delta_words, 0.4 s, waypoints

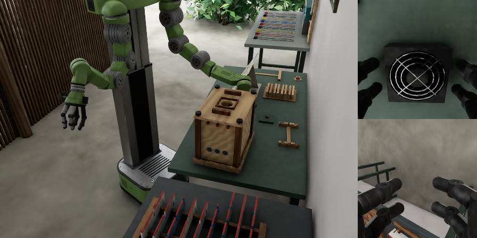R -488 734 1126, -16 82 -55, 22 57 79, 37, tips 18 -26 147, 18 27 146, -18 26 147, -18 -26 146. L 344 1058 1633, 0 100 0, -57 0 -82, 96, tips 19 56 147, 18 -56 147, -18 -56 147, -18 56 147. Base. Camera 1085, -2 54 84, 100 4 0

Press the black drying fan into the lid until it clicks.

R right 0 tipaway 0 close 1t500500500i500501500m500500500r500501500 L right 0 tipaway 0 close 14t500493500i500508500m500506500r500492500 B500500499
